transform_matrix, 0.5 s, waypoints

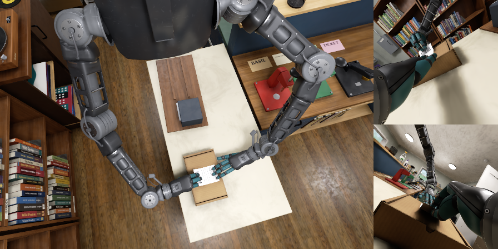R 490 36 93, -13 70 -70, -5 70 71, 0, tips 15 39 124, 23 52 125, 5 53 123, -10 43 56. L 451 204 21, 8 -26 -96, -26 92 -28, 31, tips 56 -104 74, 27 -145 95, 5 -156 99, -18 -145 95. Camera 583 -8 1065, -34 4 -94, 18 98 -2
right matrix: -0.990 -0.050 -0.130 0.490 -0.128 0.698 0.705 0.036 0.056 0.715 -0.697 0.093; gripper: 0.000; thumb: 0.015 0.039 0.124; index: 0.023 0.052 0.125; middle: 0.005 0.053 0.123; ring: -0.010 0.043 0.056
left matrix: -0.962 -0.263 0.076 0.451 -0.274 0.925 -0.264 0.204 -0.001 -0.275 -0.961 0.021; gripper: 0.031; thumb: 0.056 -0.104 0.074; index: 0.027 -0.145 0.095; middle: 0.005 -0.156 0.099; ring: -0.018 -0.145 0.095

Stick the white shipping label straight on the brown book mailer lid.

right gripper: 0.026; thumb: 0.015 0.024 0.124; index: 0.023 0.065 0.125; middle: 0.006 0.064 0.124; ring: -0.010 0.041 0.065
left matrix: -0.961 -0.268 0.065 0.449 -0.276 0.930 -0.243 0.206 0.005 -0.251 -0.968 0.017; gripper: 0.016; thumb: 0.056 -0.103 0.075; index: 0.027 -0.141 0.098; middle: 0.004 -0.148 0.108; ring: -0.019 -0.148 0.093
